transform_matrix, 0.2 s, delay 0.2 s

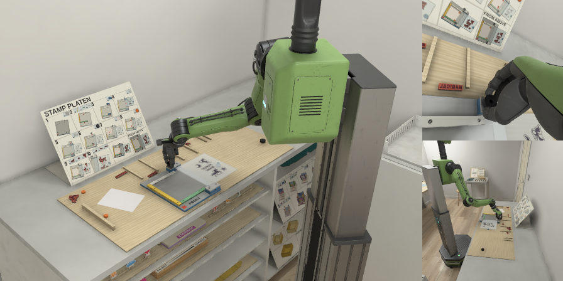R 366 -506 53, -1 -1 -100, 23 -97 0, 19, tips 15 29 124, 24 63 125, 6 63 125, -10 40 61. Base. Camera 425 1130 1067, -11 -87 -49, -99 12 2
matrix: 0.974 0.225 -0.008 0.366 0.225 -0.974 -0.007 -0.506 -0.009 0.005 -1.000 0.053; gripper: 0.019; thumb: 0.015 0.029 0.124; index: 0.024 0.063 0.125; middle: 0.006 0.063 0.125; ring: -0.010 0.040 0.061
base: 0.000 0.000 0.000

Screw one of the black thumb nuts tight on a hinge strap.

matrix: 0.845 -0.534 0.008 0.367 -0.534 -0.845 0.029 -0.508 -0.008 -0.029 -1.000 0.053; gripper: 0.004; thumb: 0.017 0.047 0.119; index: 0.022 0.057 0.123; middle: 0.005 0.057 0.123; ring: -0.010 0.041 0.057
